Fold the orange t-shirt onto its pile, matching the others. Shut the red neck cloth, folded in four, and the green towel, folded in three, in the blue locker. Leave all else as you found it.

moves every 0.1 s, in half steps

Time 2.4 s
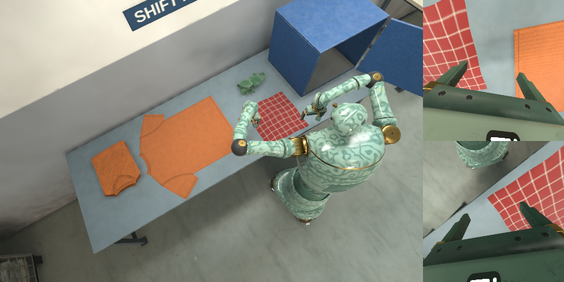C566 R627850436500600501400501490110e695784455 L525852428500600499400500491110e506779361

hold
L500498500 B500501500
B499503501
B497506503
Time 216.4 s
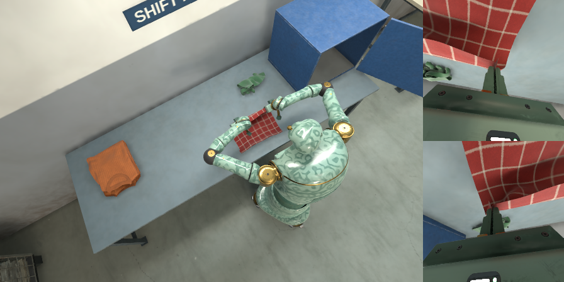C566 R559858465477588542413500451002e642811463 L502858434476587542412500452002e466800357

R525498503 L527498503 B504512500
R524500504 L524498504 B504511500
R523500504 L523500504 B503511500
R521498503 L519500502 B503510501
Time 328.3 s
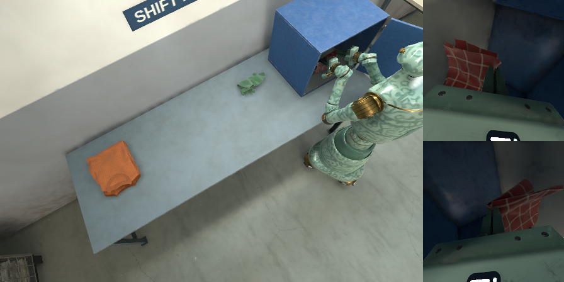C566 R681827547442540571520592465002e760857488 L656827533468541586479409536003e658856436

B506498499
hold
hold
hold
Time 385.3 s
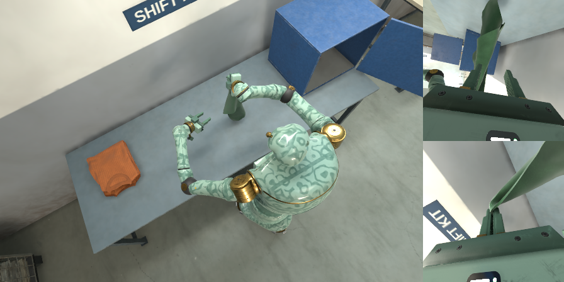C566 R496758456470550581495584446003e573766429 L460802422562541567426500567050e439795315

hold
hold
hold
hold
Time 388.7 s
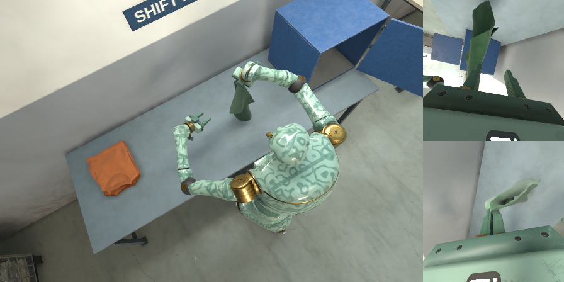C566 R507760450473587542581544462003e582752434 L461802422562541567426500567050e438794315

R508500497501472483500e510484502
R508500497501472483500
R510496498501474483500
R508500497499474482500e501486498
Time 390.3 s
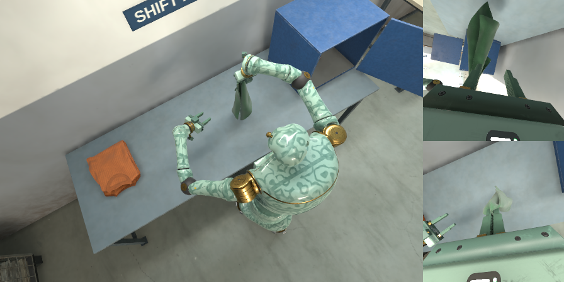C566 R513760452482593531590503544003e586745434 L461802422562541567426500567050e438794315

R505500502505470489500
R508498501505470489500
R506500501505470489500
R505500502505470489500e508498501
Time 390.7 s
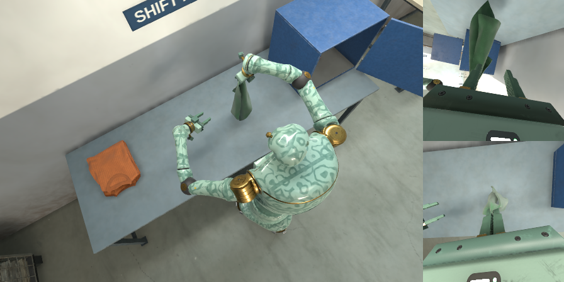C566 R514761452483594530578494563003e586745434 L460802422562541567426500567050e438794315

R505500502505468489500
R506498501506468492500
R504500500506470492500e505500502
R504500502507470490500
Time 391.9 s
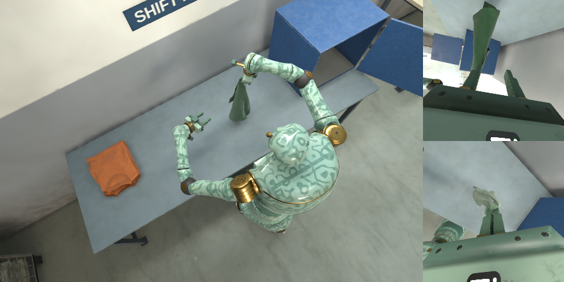C566 R516761453483594530520473594003e589745435 L460802422562541567426500567050e438794315

R502500501504470491500
R504500502507470490500
R503498499507468490500
R503498499506470492500
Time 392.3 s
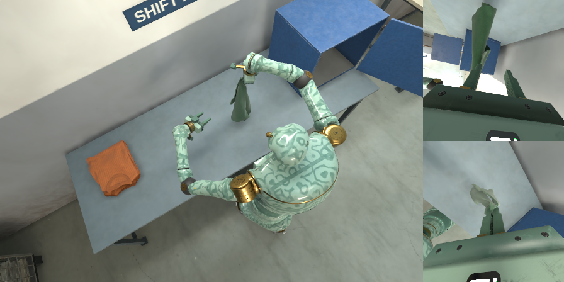C566 R517761454483594530493469595003e589746435 L460802422562541567426500567050e438794315

R503500499506472492500
R503500499506474492500
R503500499503480493500
R501500498502486495500
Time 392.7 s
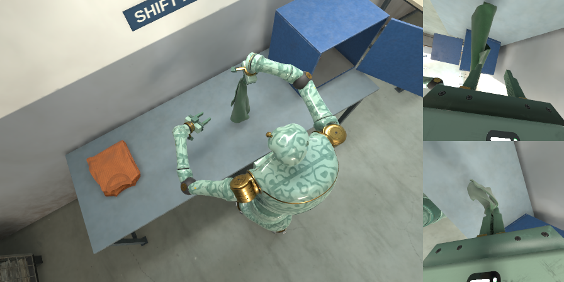C566 R517761454483594530476466591003e588748436 L460802422562541567426500567050e438794315

hold
R500498500
hold
hold
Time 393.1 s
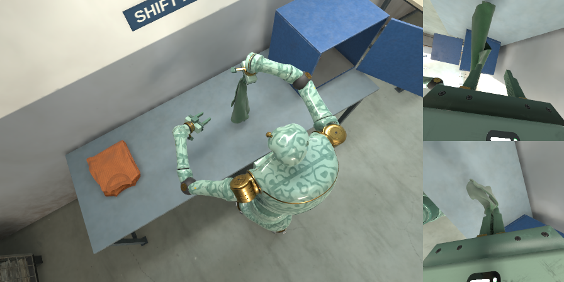C566 R517761454483594530474466590003e588748435 L460802422562541567426500567050e438794315

hold
hold
hold
hold
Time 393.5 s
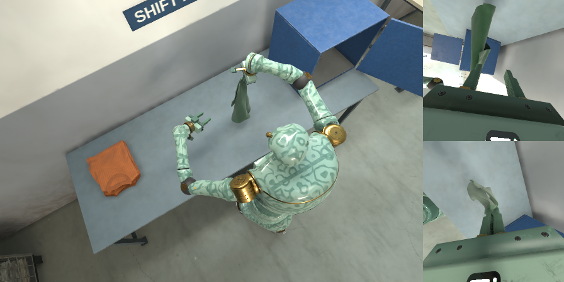C566 R517761454483594530474466590003e588748435 L460802422562541567426500567050e438794315

hold
hold
hold
hold
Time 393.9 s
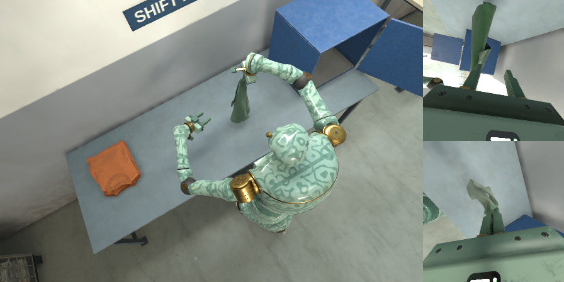C566 R517761454483594530474466590003e588748435 L460802422562541567426500567050e438794315

hold
hold
hold
hold
hold
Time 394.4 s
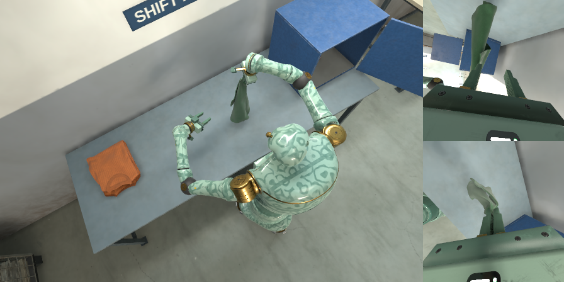C566 R517761454483594530474466590003e588748435 L460802422562541567426500567050e438794315

hold
hold
hold
hold
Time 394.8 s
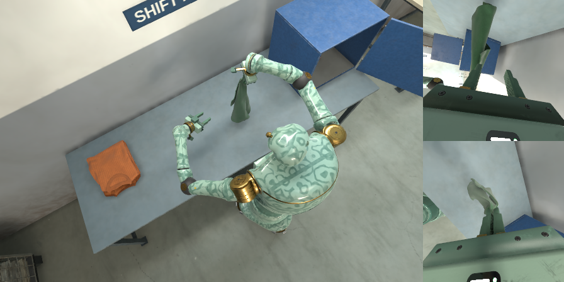C566 R517761454483594530474466590003e588748435 L460802422562541567426500567050e438794315

hold
hold
hold
hold
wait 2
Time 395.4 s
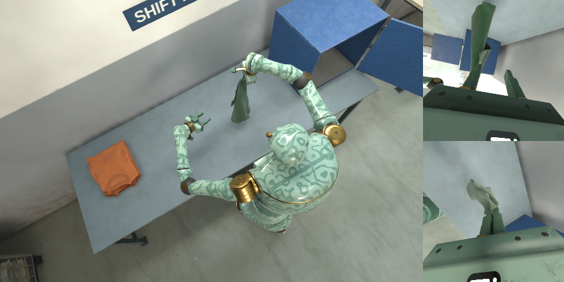C566 R517761454483594530474466590003e588748435 L460802422562541567426500567050e438794315

hold
hold
hold
hold
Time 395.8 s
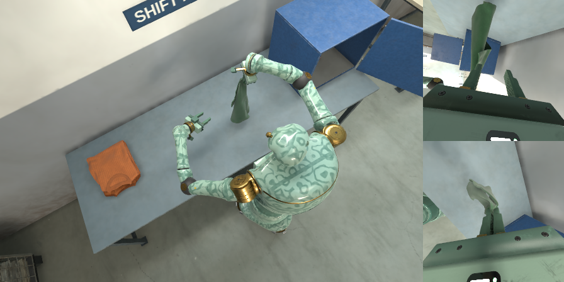C566 R517761454483594530474466590003e588748435 L460802422562541567426500567050e438794315

hold
hold
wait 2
L515496496500498500500
L529492493500494500496
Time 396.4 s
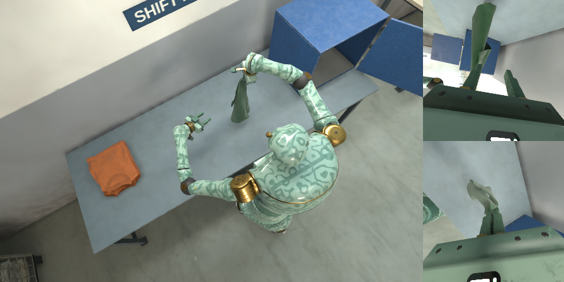C566 R517761454483594530474466590003e588748435 L461801422561541568426500567050e438794315

L550488492500490500500
L565486492499486502496
L570488496500482500500
L571488504500482500497
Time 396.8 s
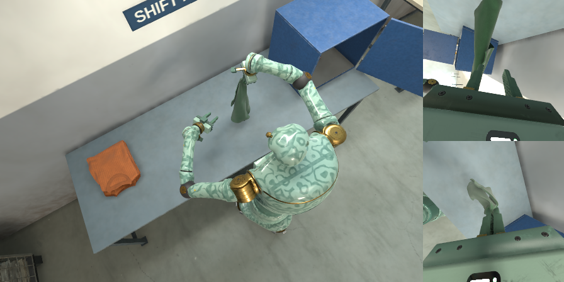C566 R517761454483594530474466590003e588748435 L474799421554541574419500559042e437794310

L568492511500482500500
L563494515500482500497
L557498519500482500500
L552500526500484500497
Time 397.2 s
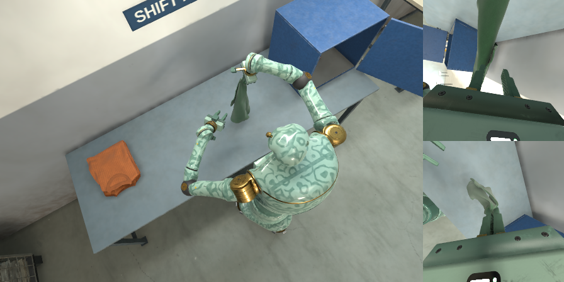C566 R517761454483594530474466590003e588748435 L487798424543541580412500548036e439796315

L545506536500490500500
L539516544
L529526553500498500500
L520530553500498500497
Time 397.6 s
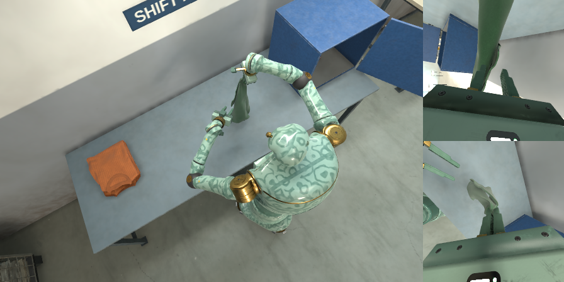C566 R517761454483594530474466590003e588748435 L496801434540541582410500543033e445801326

L511524543e529520533
L507518529
L502510514
hold
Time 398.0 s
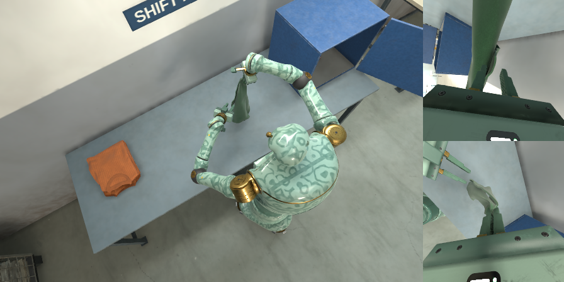C566 R517761454483594530474466590003e588748435 L497805441539541582410500543030e450804331

hold
hold
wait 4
L508510517
L516520533
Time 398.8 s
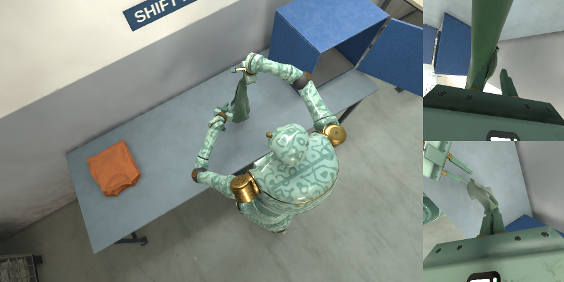C566 R517761454483594530474466590003e588748435 L498807443539541582410500543030e450804332

L517520536
L513516530
L511510520
L506506511
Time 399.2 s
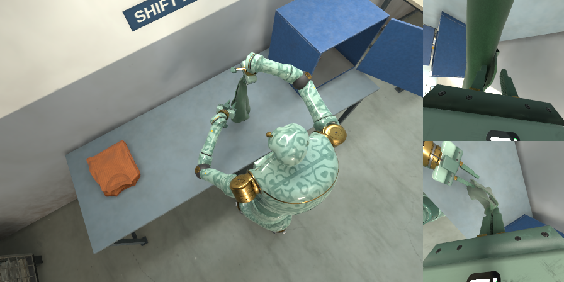C566 R517761454483594530474466590003e588748435 L501810449539541582410500543030e455806338

L502502505
hold
hold
L501500498500500500482
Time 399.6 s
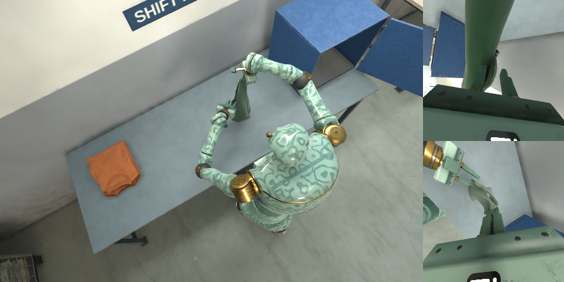C566 R517761454483594530474466590003e588748435 L501810450539541582410500543028e455806338

hold
hold
hold
L500498500500500500488
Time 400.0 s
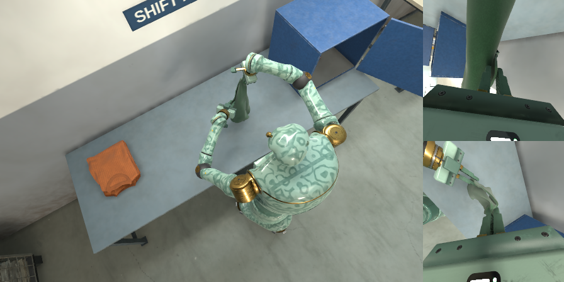C566 R517761454483594530474466590003e588748435 L501810450539541582410500543012e455806338

hold
hold
hold
hold
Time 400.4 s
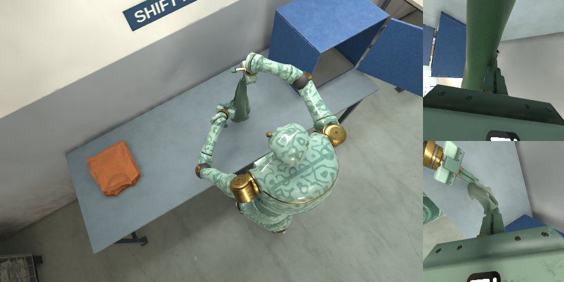C566 R517761454483594530474466590003e588748435 L501810450539541582410500543003e455806338

hold
hold
hold
hold
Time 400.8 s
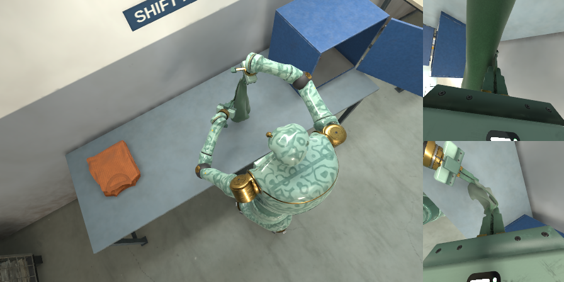C566 R517761454483594530474466590003e588748435 L501810450539541582410500543003e455806338

hold
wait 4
L499498497
R503500497 L495498491498502504500
R505504494501498498500 L491496487497502507500
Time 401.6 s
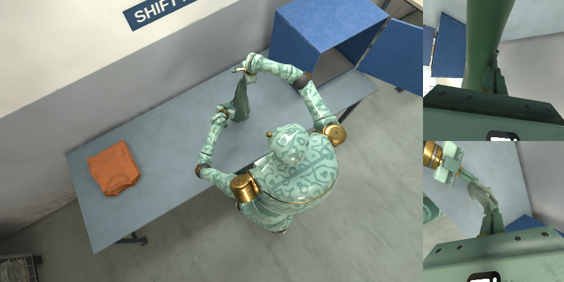C566 R517761454483594530474466590003e588748436 L501810450539542582410500543003e455805338

R506508492503498497500e512496503 L482492477493504515500
R509510489504498495500e516488503 L475490469491506520500
R510510487504496495500e518492504 L471486463488508526500
R511508485504496495500e516494503 L472482461488510527500
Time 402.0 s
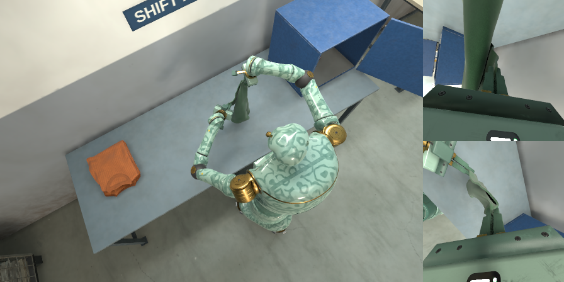C566 R518763452485593532472464589003e591746436 L496809444536550579412491546003e449799336

R513514486504496495500 L474484460486508527500
R512510488504496495500 L475478462486508527500
R512514488502498495500 L479480464486508527500
R512512488505498494500 L480476467486508527500
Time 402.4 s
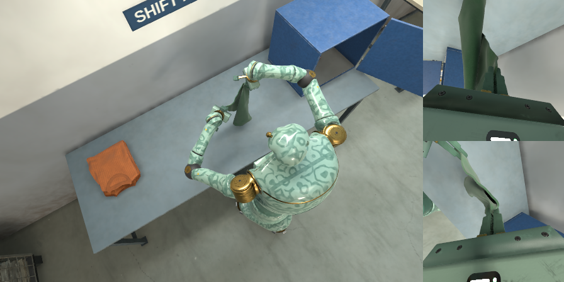C566 R521766450487593535468463587003e593746437 L490805436529564571417479553003e443790335

R512512488505496494500 L484474468486510527500
R513512486504496495500 L485472469485508528500
R511512485504496495500 L492472470485508528500
R511512485505496494500 L493468471486508527500
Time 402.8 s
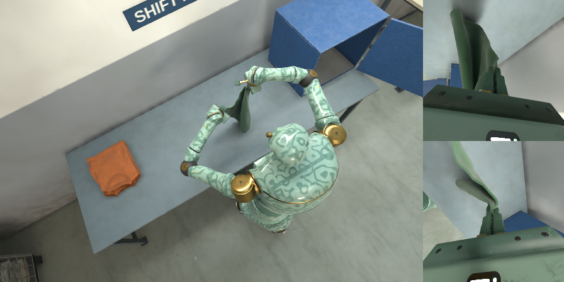C566 R523769447490592538465461585003e595746437 L487800429519575563426469560003e440780337

R512510488505498494500 L493466471486508527500
R512512488504498495500e508488501 L493462471488508527500
R512512488504496495500e513488501 L496460474488510527500
R513512486504496495500e509488500 L498458475486510527500e502466514
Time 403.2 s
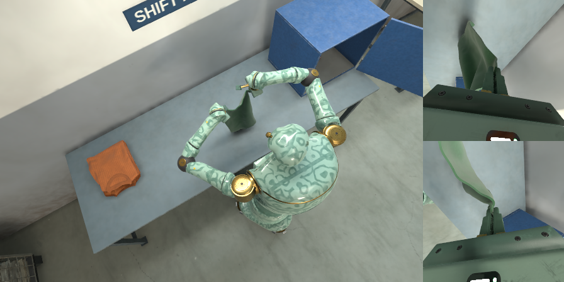C566 R525772445493591542462459583003e597745437 L485792423507583555436461567003e439769340

R511512485504496495500 L498454475486508527500e509436524
R511514485504498495500 L499456473485506528500
R511510490504498495500 L500454476486508527500
R509506489504496495500 L503456479488508521500
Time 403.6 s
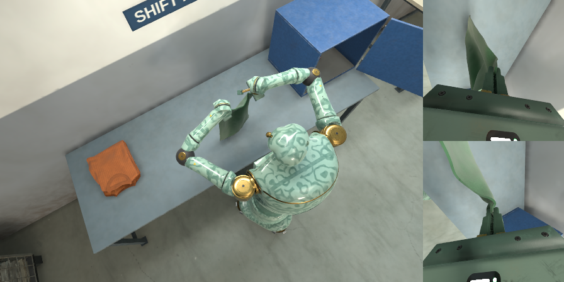C566 R528775442495589545458457580003e598744437 L484782418491589545450457575003e440755344

R509508491504498495500 L502466486490504517500
R505506494 L502476490494502513500
R502502496 L502486495498502505500
R501500498500498500500
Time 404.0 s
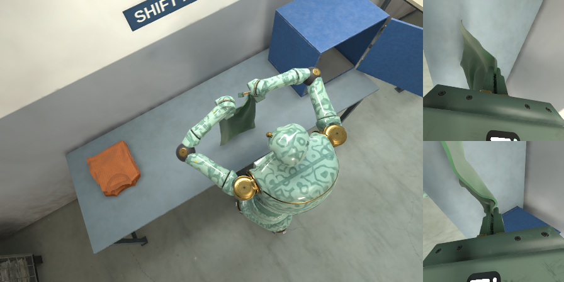C566 R529776440497588546457457579003e598743437 L484776415483590541456456578003e442748346

hold
hold
hold
hold
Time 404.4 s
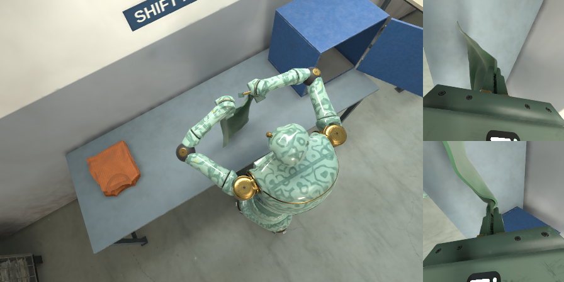C566 R529776440496588547456457579003e598743437 L484776415484590541456456578003e442748346

hold
hold
hold
hold
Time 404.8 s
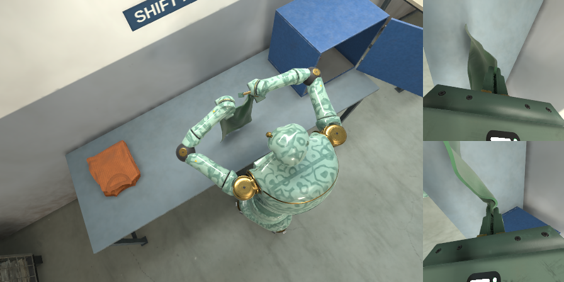C566 R529776440496588547456457579003e598743437 L484776415484590541456456578003e442748346

hold
hold
hold
hold
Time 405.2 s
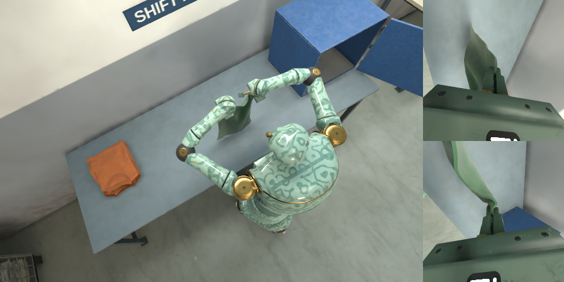C566 R529776440496588547456457579003e598743437 L484776415484590541456456578003e442748346

hold
hold
hold
hold
